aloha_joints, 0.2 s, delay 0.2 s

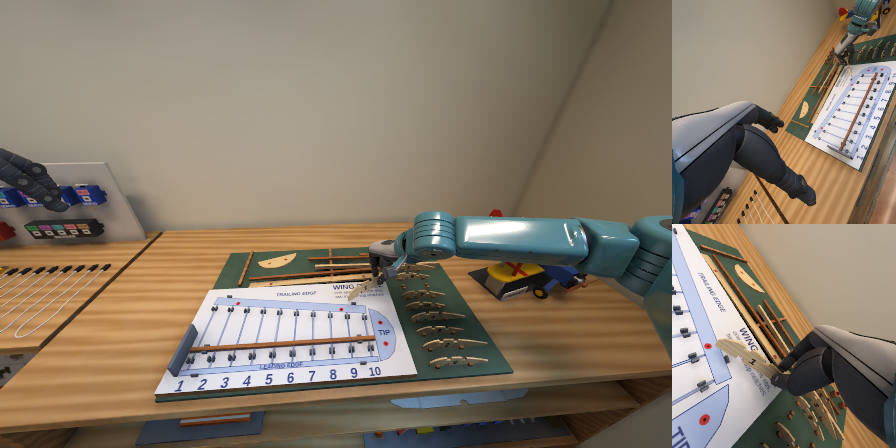R joints 100 64 -98 119 53 -60 59, 529 -263 79, 3 0 -100, 99 11 3, 0, tips 15 39 124, 17 52 126, 7 44 65. L joints 105 51 -43 98 95 -103 10, 478 257 368, 0 0 -100, -76 65 0, 96, tips 15 12 123, 21 -106 124, 4 -106 125. Torso joints 252. Base. Head -19 32. Camera 176 -29 489, 81 -27 -52, -32 -95 0
[1.827, 0.895, -0.749, 1.715, 1.665, -1.799, 0.169, 1.00, 0.015, 0.012, 0.123, 0.021, -0.106, 0.124, 0.004, -0.106, 0.125, 1.741, 1.117, -1.702, 2.075, 0.932, -1.051, 1.036, 0.00, 0.015, 0.039, 0.124, 0.017, 0.052, 0.126, 0.007, 0.044, 0.065, 0.252, 0.000, 0.000, 0.000, -0.328, 0.551]

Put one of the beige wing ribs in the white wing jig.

[1.830, 0.894, -0.748, 1.713, 1.666, -1.802, 0.170, 1.00, 0.015, 0.012, 0.123, 0.021, -0.106, 0.124, 0.004, -0.106, 0.125, 1.765, 0.864, -1.719, 1.998, 0.987, -0.959, 0.920, 0.00, 0.016, 0.048, 0.121, 0.018, 0.043, 0.122, 0.007, 0.045, 0.063, 0.251, 0.000, 0.000, 0.000, -0.326, 0.551]
